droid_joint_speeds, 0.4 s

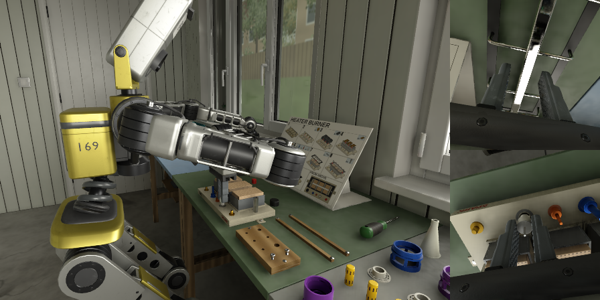R joints 74 26 -87 125 75 -96 96, 296 -48 51, 0 -1 -100, -3 100 -1, 18. L joints 87 34 -104 55 -89 63 -156, 629 296 30, 25 1 -97, -2 100 1, 36. Torso joints 301. Base. Camera -6 -779 398, 38 89 -23, 92 -39 -1

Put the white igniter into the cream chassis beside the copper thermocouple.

[-0.05, 0.03, -0.03, 0.00, -0.07, 0.05, -0.02, 0.88, 0.00, 0.00, 0.00, 0.00, 0.00, 0.00, 0.00, 0.67, 0.000, 0.000, 0.000, 0.000]
